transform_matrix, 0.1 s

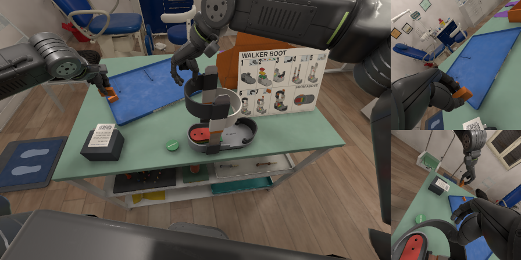R 502 90 320, 1 -10 -99, 13 99 -10, 23, tips 12 22 104, 20 57 105, 5 57 105, -8 35 53, -18 32 48. L 510 381 248, 1 0 -100, -95 -33 0, 9, tips 12 -28 105, 20 -49 106, 5 -50 105, -9 -36 47, -18 -35 42. Base. Head 8 54. Camera 127 13 606, 58 8 -81, 14 -99 0
right matrix: -0.991 0.131 0.014 0.502 0.129 0.987 -0.099 0.090 -0.027 -0.097 -0.995 0.320; gripper: 0.023; thumb: 0.012 0.022 0.104; index: 0.020 0.057 0.105; middle: 0.005 0.057 0.105; ring: -0.008 0.035 0.053; little: -0.018 0.032 0.048
left matrix: 0.326 -0.945 0.006 0.510 -0.945 -0.326 -0.004 0.381 0.005 -0.005 -1.000 0.248; gripper: 0.009; thumb: 0.012 -0.028 0.105; index: 0.020 -0.049 0.106; middle: 0.005 -0.050 0.105; ring: -0.009 -0.036 0.047; little: -0.018 -0.035 0.042
base: 0.000 0.000 0.000
head: 0.138 0.943

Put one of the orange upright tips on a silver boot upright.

right matrix: -0.983 0.183 0.007 0.491 0.181 0.978 -0.101 0.040 -0.026 -0.098 -0.995 0.354; thumb: 0.012 0.021 0.104; ring: -0.008 0.035 0.055; little: -0.018 0.033 0.049
left matrix: 0.330 -0.944 0.012 0.532 -0.944 -0.330 0.000 0.305 0.004 -0.011 -1.000 0.284; gripper: 0.000; thumb: 0.014 -0.050 0.096; index: 0.017 -0.036 0.101; middle: 0.004 -0.041 0.100
base: 0.000 0.000 0.001
